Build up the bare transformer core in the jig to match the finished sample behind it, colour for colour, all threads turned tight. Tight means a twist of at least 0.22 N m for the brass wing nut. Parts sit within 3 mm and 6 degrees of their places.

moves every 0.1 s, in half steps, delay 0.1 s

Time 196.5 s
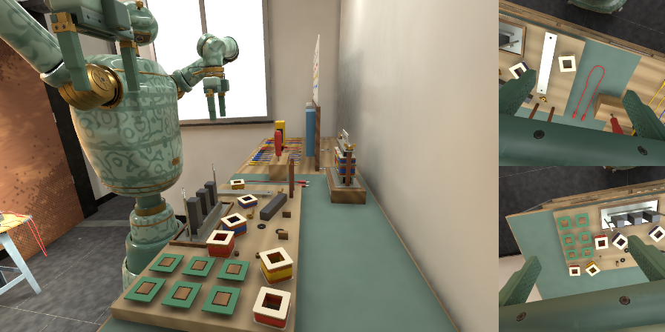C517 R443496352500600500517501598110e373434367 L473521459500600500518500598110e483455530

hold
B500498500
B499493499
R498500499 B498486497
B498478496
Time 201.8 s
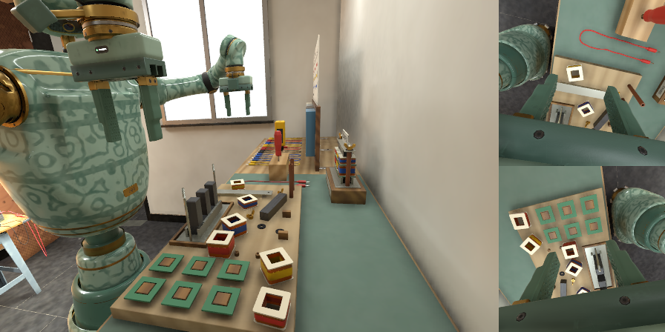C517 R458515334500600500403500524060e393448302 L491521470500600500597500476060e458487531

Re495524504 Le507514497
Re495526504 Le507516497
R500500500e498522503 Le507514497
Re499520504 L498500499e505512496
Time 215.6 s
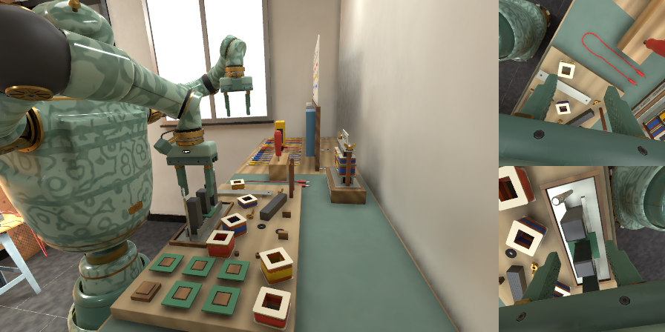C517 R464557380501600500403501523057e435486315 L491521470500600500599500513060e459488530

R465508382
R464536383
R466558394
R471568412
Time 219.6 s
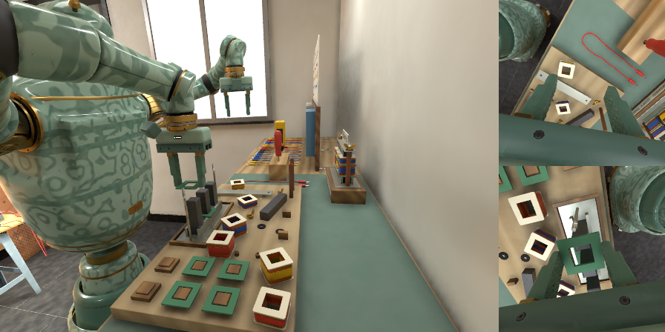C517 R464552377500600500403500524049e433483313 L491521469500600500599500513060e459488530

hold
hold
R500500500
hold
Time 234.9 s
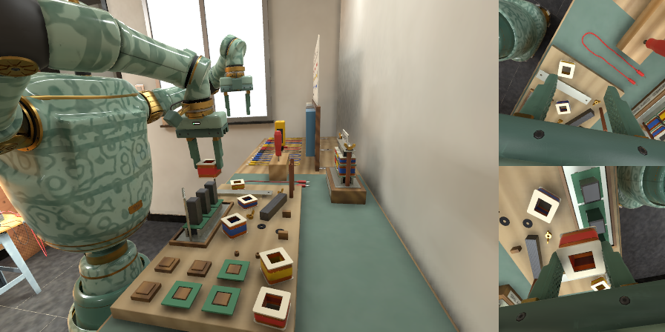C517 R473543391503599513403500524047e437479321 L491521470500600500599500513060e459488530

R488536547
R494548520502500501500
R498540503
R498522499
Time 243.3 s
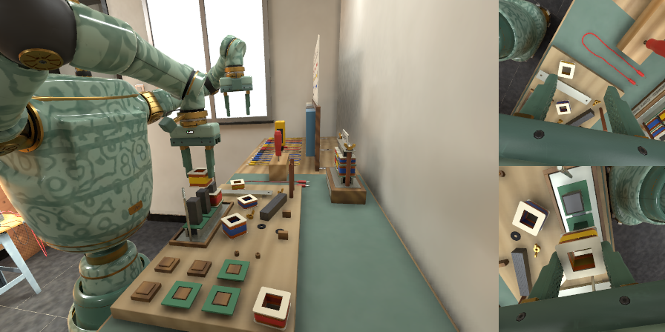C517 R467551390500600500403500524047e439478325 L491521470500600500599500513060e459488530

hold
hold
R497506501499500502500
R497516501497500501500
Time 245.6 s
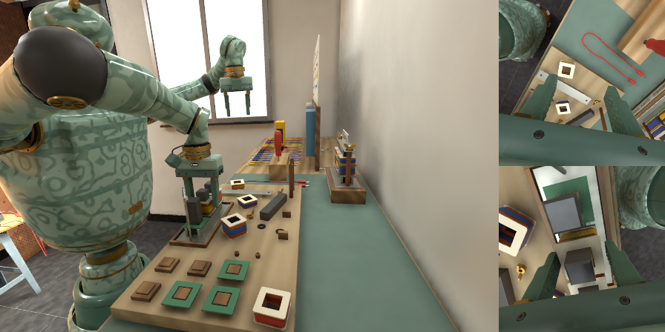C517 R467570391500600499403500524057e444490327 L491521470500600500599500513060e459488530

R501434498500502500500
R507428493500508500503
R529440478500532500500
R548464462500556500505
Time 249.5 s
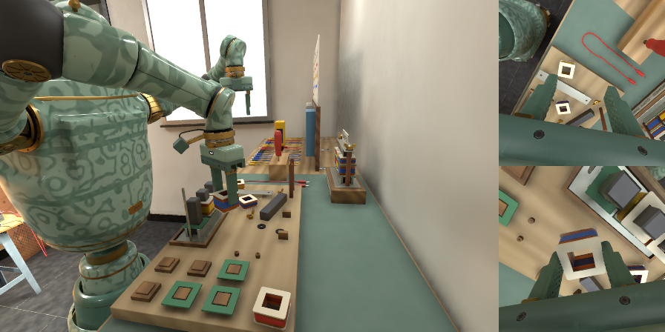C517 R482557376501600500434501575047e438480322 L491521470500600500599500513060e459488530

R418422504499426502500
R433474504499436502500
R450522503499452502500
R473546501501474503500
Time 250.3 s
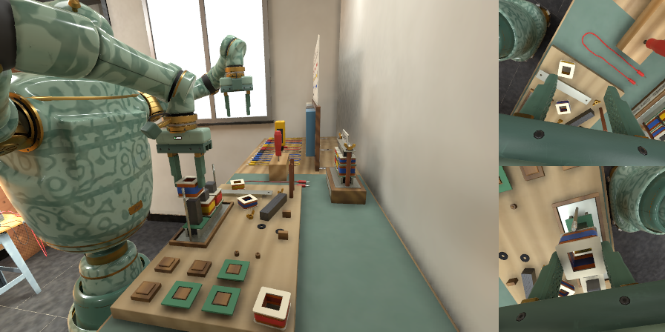C517 R464551377500600500403500524047e432480314 L491521470500600500599500513060e459488530

hold
R499506502
R501516503
R501522503
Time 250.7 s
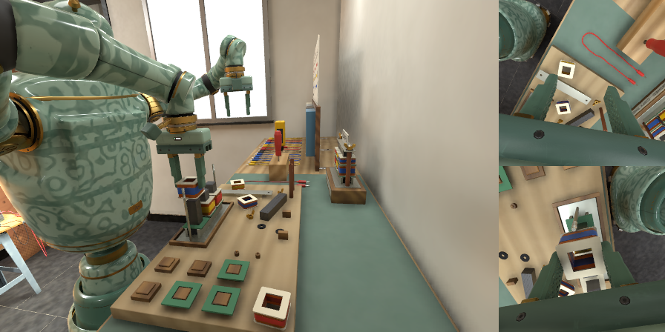C517 R464552377500600500403500524047e433482314 L491521470500600500599500513060e459488530

R499522502
R497532501
R497546501
R500552500
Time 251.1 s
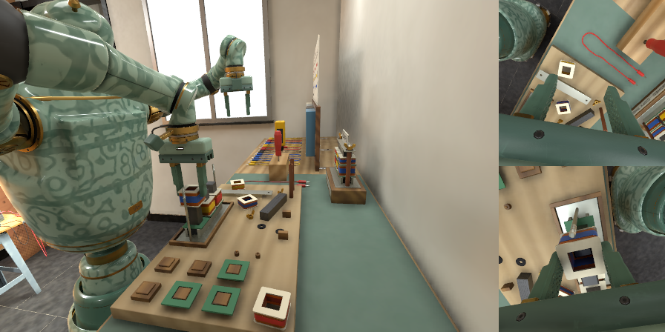C517 R464559377500600500403500523047e435487314 L491521470500600500599500513060e459488530

R500548500
R499536502
R497522501
hold
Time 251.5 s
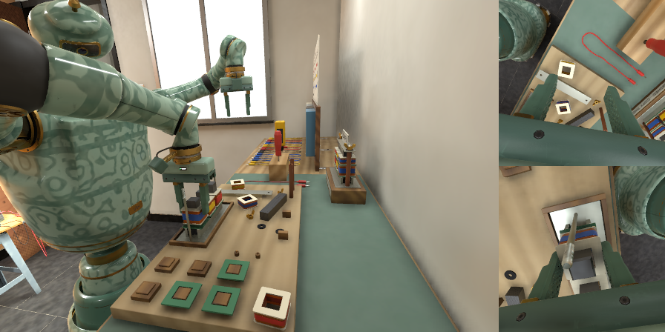C517 R464569377500600500403500524047e436492314 L491521469500600500599500513060e459488530

hold
R500498500
hold
R500500500500502500510
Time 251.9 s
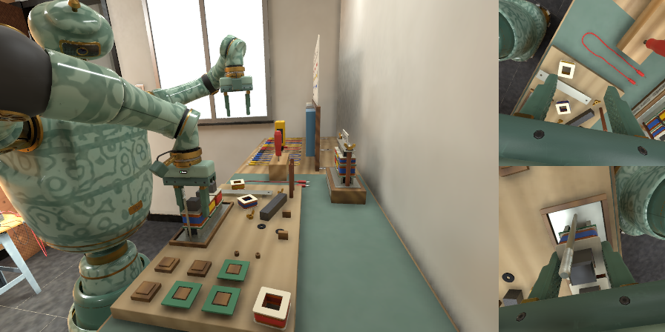C517 R464570377500600500403500523047e437492314 L491521470500600500599500513060e459488530

hold
hold
hold
R497476501
R497452501
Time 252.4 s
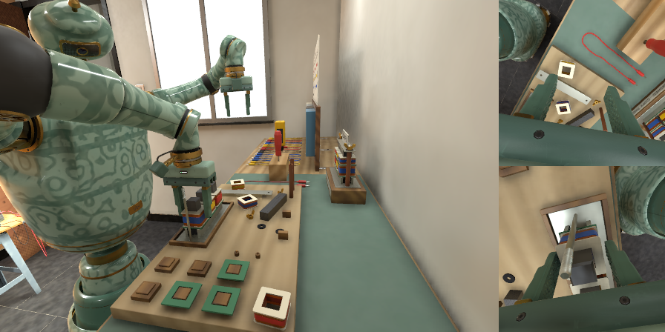C517 R464569377500600500403500524057e436491314 L491521470500600500599500513060e459488530

R498432499
R501420496
R510414485
R521418468500500500503
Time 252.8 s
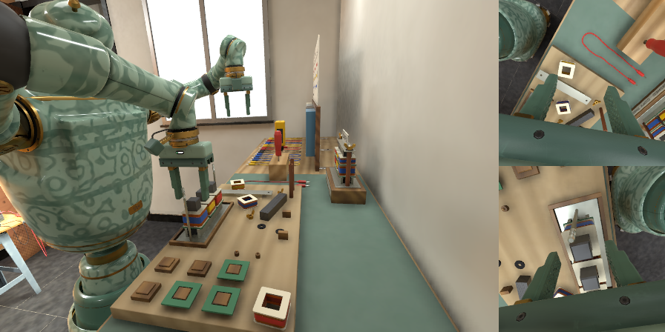C517 R464556377500600500403500524057e433484314 L491521470500600500599500513060e459488530

R539448440
R556484415500498500504
R561520403
R558546407
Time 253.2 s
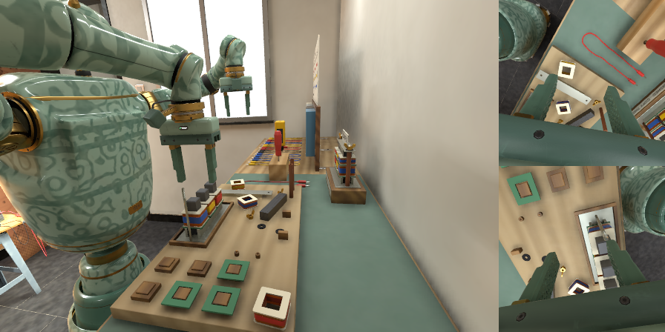C517 R474545362500600501403500524061e426483306 L491521470500600500599500513060e459488530

R555564416e499550480
R549576425e503554485
R540586438e505558489
R529590452e508554495
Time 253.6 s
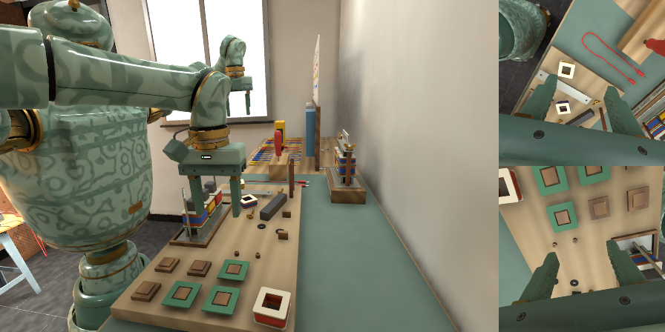C517 R484557346499600501403499523061e426492303 L491521470500600500599500513060e459488530

R517574473
R505552492499500497500
R500528500
hold
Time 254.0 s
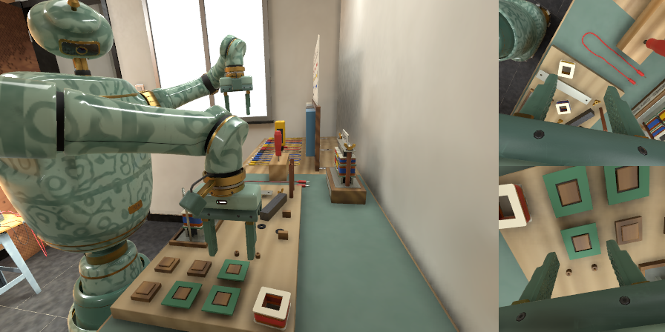C517 R488573340500600500403500523061e428502303 L491521470500600500599500513060e459488530

hold
hold
R498518499
R500536500
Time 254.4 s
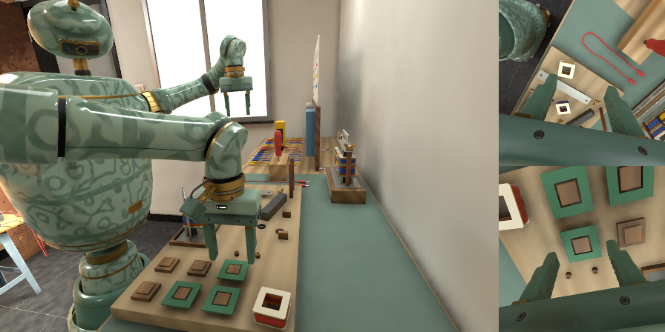C517 R488574340500600500403500523061e428502303 L491521470500600500599500513060e459488530

R500532500
R499520502
hold
R498502499
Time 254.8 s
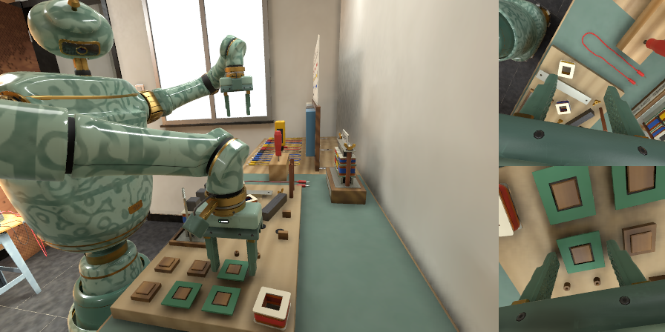C517 R488581340500600500403500523061e428505303 L491521470500600500599500513060e459488530

hold
R498500499500500500486
hold
hold
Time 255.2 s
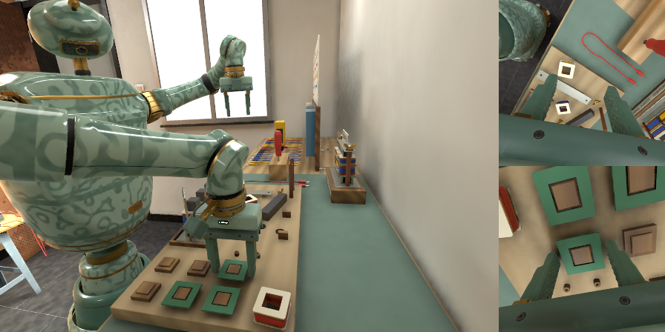C517 R488581340500600500403500523049e428506303 L491521470500600500599500513060e459488530

hold
hold
R500498500500500500497
hold
R499498502500500500497
R499498502500500500497
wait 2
R498486499
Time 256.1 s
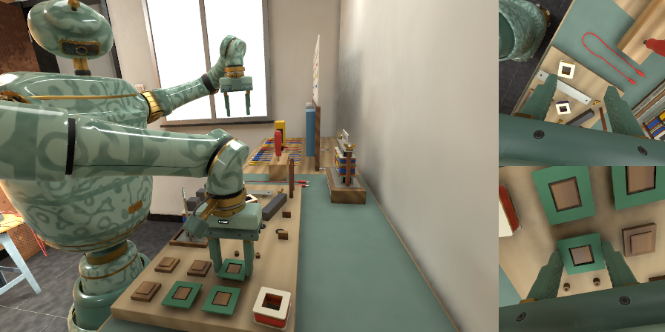C517 R488581340500600500403500523049e428505303 L491521470500600500599500513060e459488530

R499468502
R495442508
R490422520
R481410540
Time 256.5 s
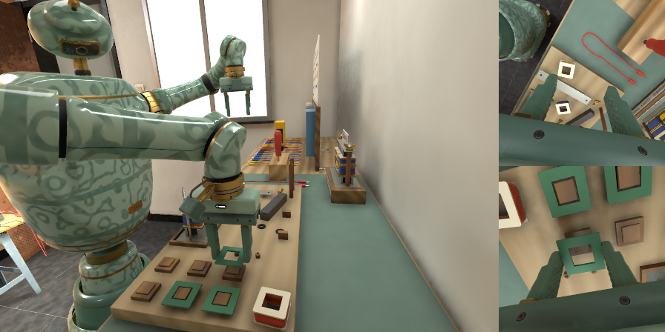C517 R487572341500600500403500524049e428502302 L491521470500600500599500513060e459488530

R474410562
R466418578
R462432587
R459444595e518440543
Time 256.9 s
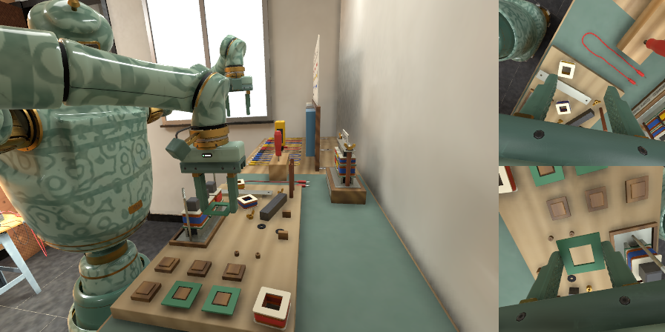C517 R481553355501600500403501524049e428490305 L491521470500600500599500513060e459488530

R456456600e520444549
R453470605e526456555
R454488604e532470561
R458516594e536490559
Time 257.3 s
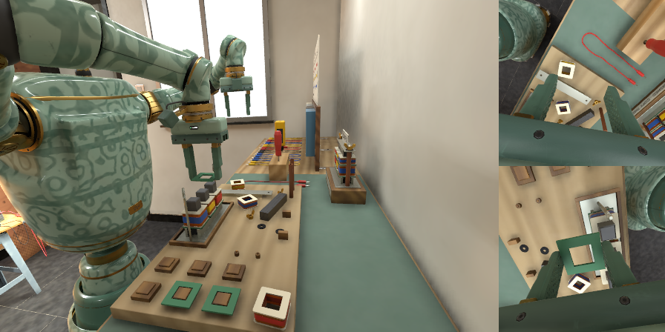C517 R473545377501600500403501524049e432479315 L491521470500600500599500513060e459488530

R467544576e536512547
R480550545502500501500e528522530
R491542518e517524511
R495524504
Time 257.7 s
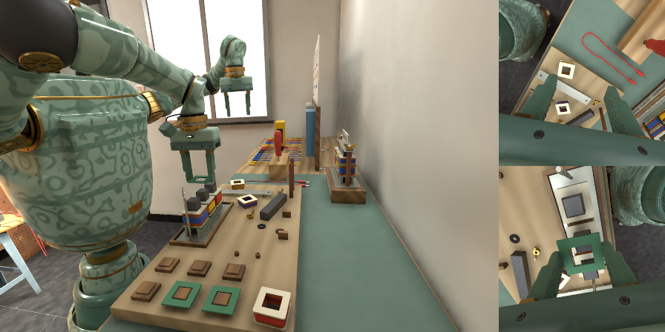C517 R467555390500600500403500524049e440481325 L491521470500600500599500513060e459488530

R500506500500500500500
hold
hold
R497508501
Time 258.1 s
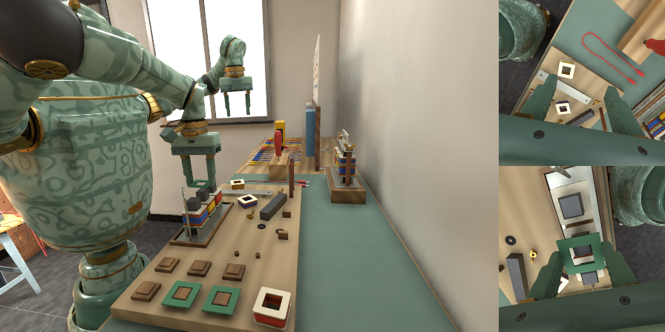C517 R467555390500600500403500524049e440481326 L491521470500600500599500513060e459488530

R500518500
R500522500
R500522500
R497526501
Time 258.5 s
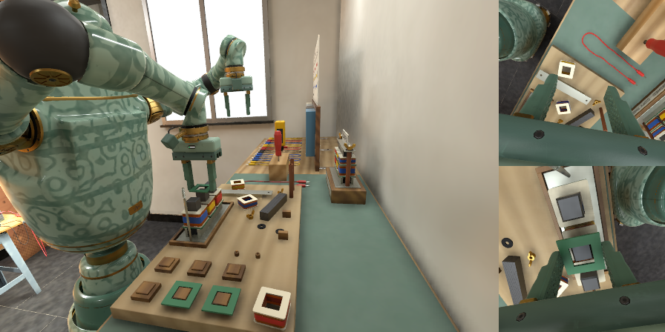C517 R467559390500600500403500524049e441483326 L491521470500600500599500513060e459488530

R498530499
R500526500
R500518500
hold
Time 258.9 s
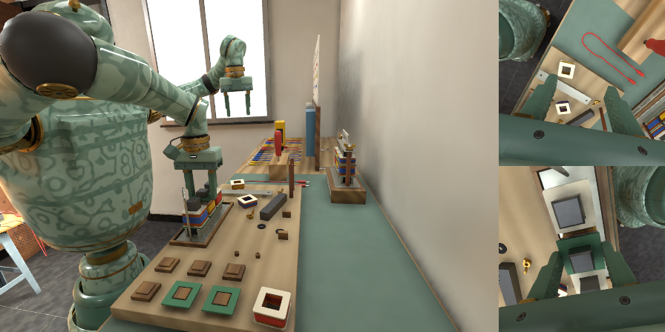C517 R467565390500600500403500524050e443487326 L491521470500600500599500513060e459488530

hold
hold
R500500500500500500511
hold
hold
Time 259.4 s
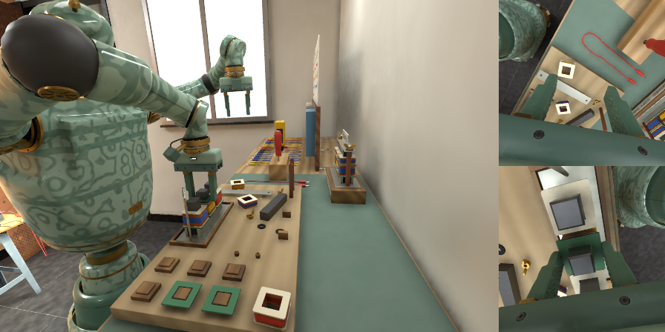C517 R467566390500600500403500524061e443488326 L491521470500600500599500513060e459488530

R497498501
hold
hold
hold
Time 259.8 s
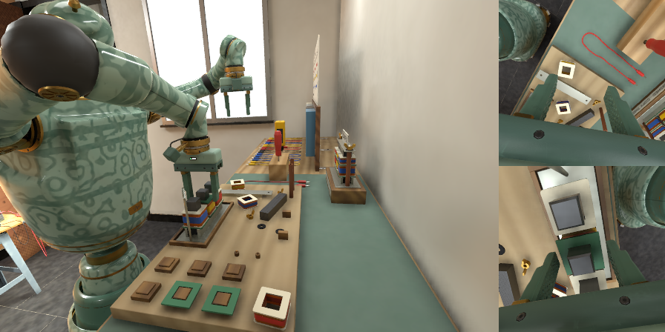C517 R467566390500600500403500524060e443488326 L491521470500600500599500513060e459488530

R499476497
R500448493
R499426468
R499416440
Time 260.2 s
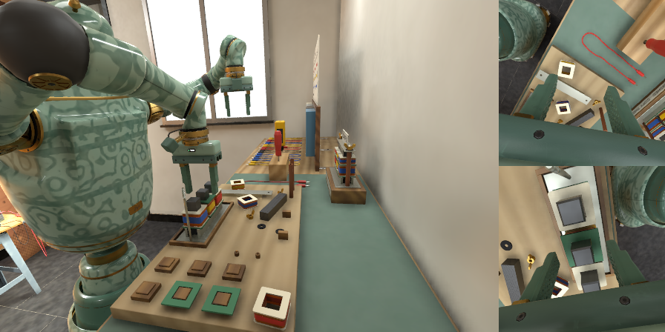C517 R467558389500600500403500524060e441484325 L491521470500600500599500513060e459488530

R499428411
R500450390500500500497
R500476379
R500494376
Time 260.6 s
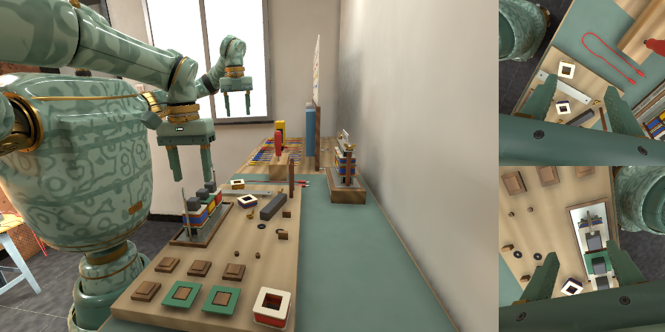C517 R467545368501600501403501524057e428478311 L491521470500600500599500513060e459488530

R500514376499498502500
R499534377
R499556387
R500574402
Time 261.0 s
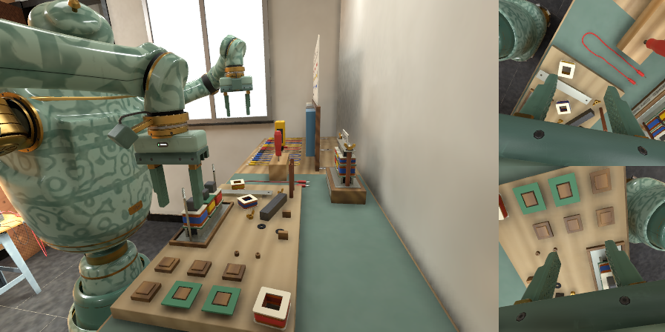C517 R467549342500600501403500523057e414486296 L491521470500600500599500513060e459488531

R500592426
R500598450498500499500
R499582473
R498558489
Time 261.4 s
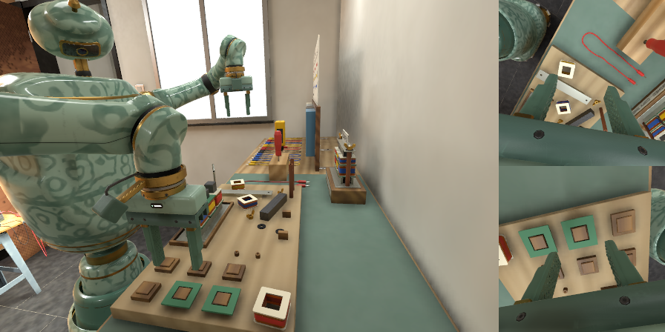C517 R467570328500600501403500523057e407500289 L491521469500600500599500513060e459488530

R499530497
Re502498501
hold
hold
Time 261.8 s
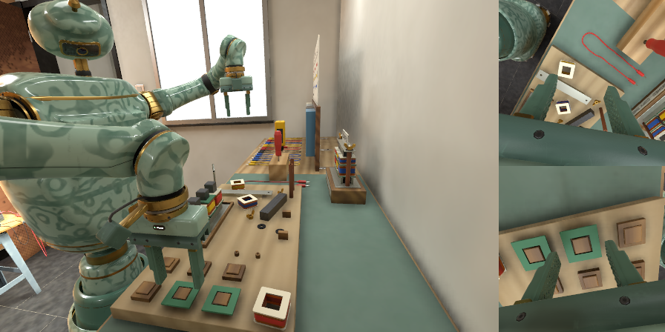C517 R467574327500600500403500523057e407502289 L491521470500600500599500513060e459488530

R498518499
R498534499500502500500
R500530500
R500520500
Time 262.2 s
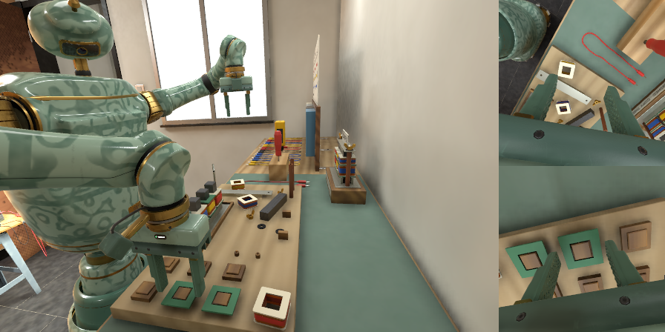C517 R467579327500600500403500523057e408503289 L491521470500600500599500513060e459488530

hold
hold
hold
R500500500500500500489
hold
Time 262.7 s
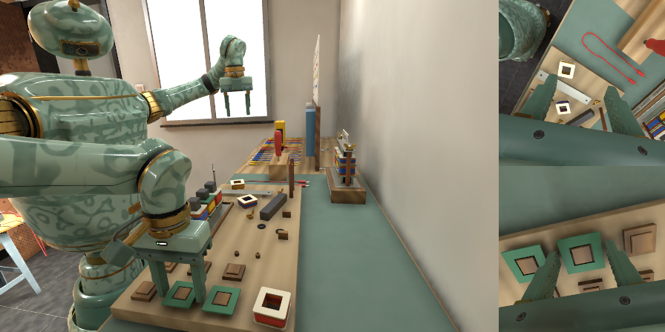C517 R467580327500600500403500523057e408505289 L491521470500600500599500513060e459488530

hold
hold
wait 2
R497484501
R498466503
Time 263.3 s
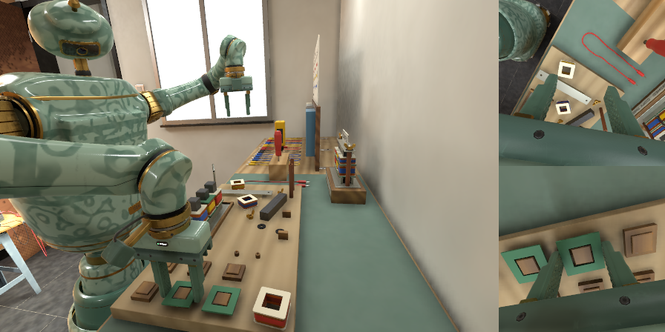C517 R467579327500600500403500523049e408504289 L491521470500600500599500513060e459488530

R498442518
R496424536
R494416556
R494414575
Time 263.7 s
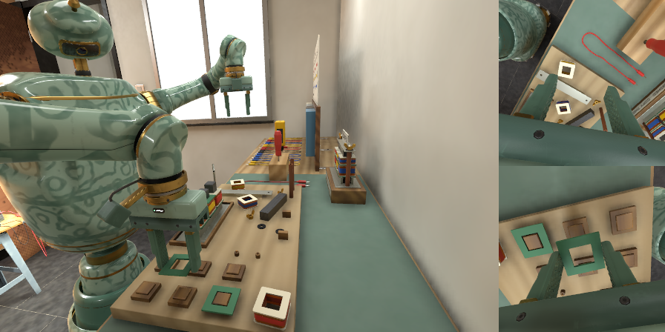C517 R466567332500600500403500524049e408499290 L491521469500600500599500513060e459488530

R492420586e539438535 Le501500498
R492426593
R490432599
R490442603
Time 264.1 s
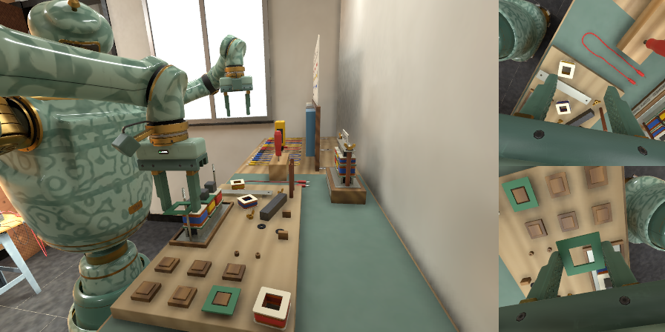C517 R465550351501600500403501524049e416487297 L491521470500600500599500513060e459488530

R491458609500500500500
R492482607
R493524577
R495560540502500501500
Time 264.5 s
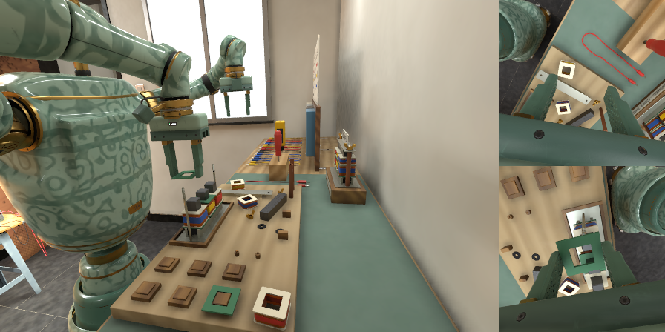C517 R464543374501600499403501524049e427477310 L491521470500600500599500513060e459488530

R498564513
R501548503
R499524502
R497508501
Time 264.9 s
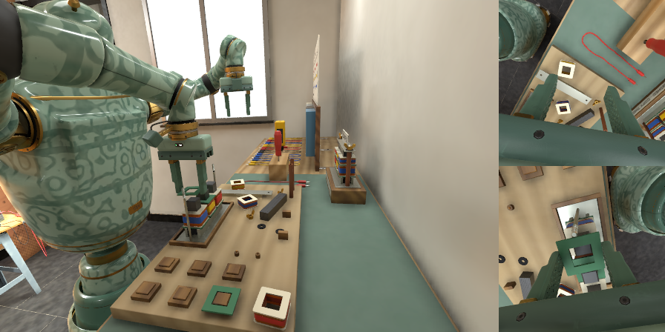C517 R464555377500600500403500524049e433483314 L491521470500600500599500513060e459488530

hold
hold
R500508500
R499518502
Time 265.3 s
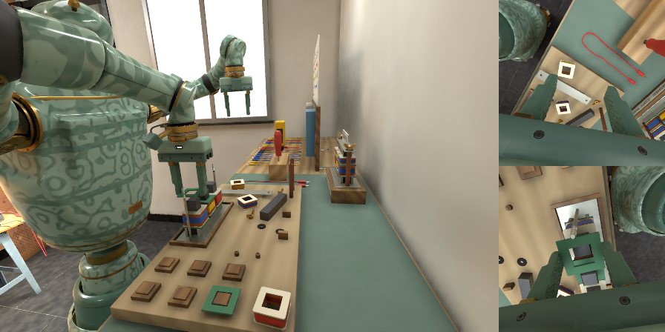C517 R464556377500600500403500524049e433484313 L491521470500600500599500513060e459488530

R500522500
R500522500
R498526499
R498528499
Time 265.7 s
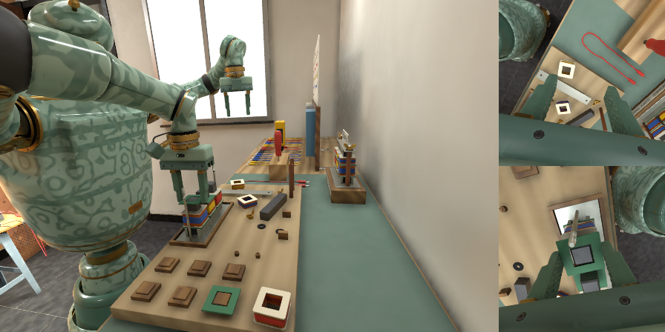C517 R464561377500600500403500524049e434486313 L491521470500600500599500513060e459488530

R500524500
R499518502
hold
hold
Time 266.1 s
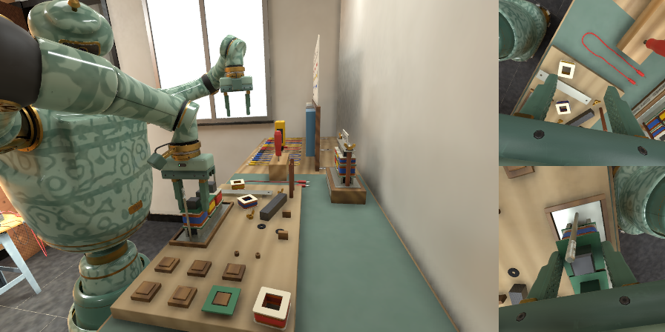C517 R464566377500600500403500524049e435490313 L491521470500600500599500513060e459488530

R498500499
hold
R498500499500500500511
hold
hold
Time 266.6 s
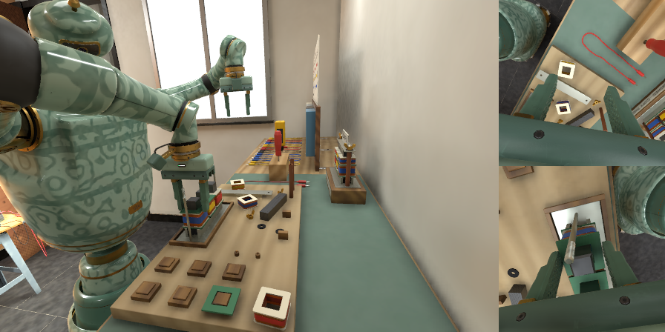C517 R464566377500600500403500524061e435490313 L491521470500600500599500513060e459488530

hold
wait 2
R500476500
R500450500
R502428494
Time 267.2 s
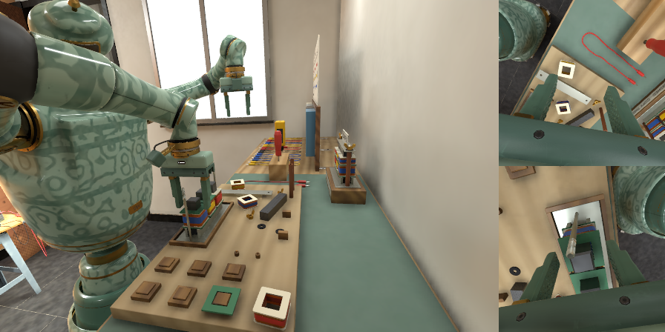C517 R464562377500600500403500524060e435489313 L491521470500600500599500513060e459488530

R505418484
R517424452
R531444420
R540480399
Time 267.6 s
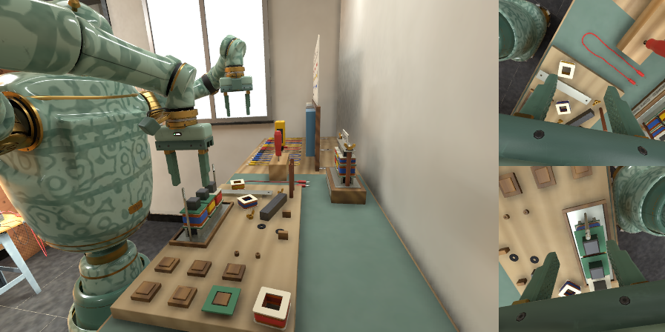C517 R466546370500600500403500524060e429480310 L491521470500600500599500513060e459488530

R541514393
R541538393
R539550396
R537562400
